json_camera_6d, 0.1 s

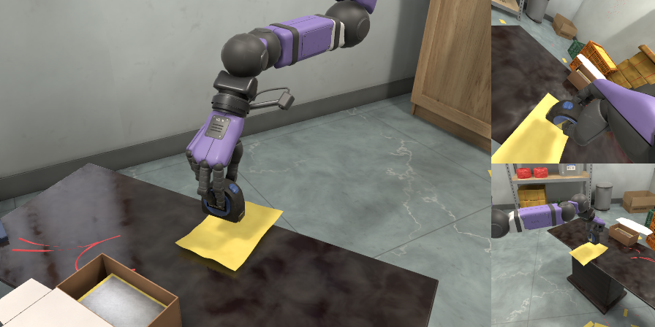R -39 51 775, 0 84 53, -46 48 -75, 26, tips 16 28 122, 24 68 123, 6 68 123, -8 28 65, -16 31 56. Base. Camera 974, -1 -85 -53
{"arm": {"position": [-0.039, 0.051, 0.775], "rotation": [0.890, 0.241, -0.387, -0.455, 0.478, -0.751], "gripper": 0.026, "thumb": [0.016, 0.028, 0.122], "index": [0.024, 0.068, 0.123], "middle": [0.006, 0.068, 0.123], "ring": [-0.008, 0.028, 0.065], "little": [-0.016, 0.031, 0.056]}, "base": [0.000, 0.000, 0.000]}

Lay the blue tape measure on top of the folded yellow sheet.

{"arm": {"position": [-0.037, 0.066, 0.783], "rotation": [0.888, 0.242, -0.391, -0.460, 0.476, -0.750], "gripper": 0.011, "thumb": [0.020, 0.061, 0.106], "index": [0.021, 0.049, 0.118], "middle": [0.005, 0.052, 0.116], "ring": [-0.008, 0.029, 0.063], "little": [-0.017, 0.030, 0.058]}, "base": [0.000, 0.000, 0.000]}
